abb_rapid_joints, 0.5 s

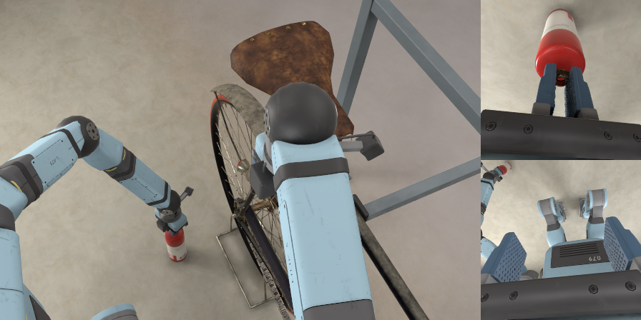R joints 125 9 -83 75 -58 109 -106, 511 23 1146, 0 0 -100, 0 -100 0, 94. L joints 51 45 -119 60 89 -27 47, 462 520 206, 1 0 -100, 39 -92 0, 15. Torso joints 20. Camera 299 -262 1751, 25 50 -83, 91 -42 3
T_ROB_R: MoveAbsJ [125.3,9.2,-83.3,75.3,-57.8,109.0,-106.2], vmax, fine, tool0;
T_ROB_R: g_MoveTo 94.0;
T_ROB_L: MoveAbsJ [50.7,45.4,-118.8,60.1,88.7,-26.7,46.8], vmax, fine, tool0;
T_ROB_L: g_MoveTo 14.7;
Set_torso [20.4];

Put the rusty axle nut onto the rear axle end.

T_ROB_L: MoveAbsJ [53.0,49.7,-118.1,72.8,44.3,-27.9,80.9], vmax, fine, tool0;
T_ROB_L: g_MoveTo 0.0;
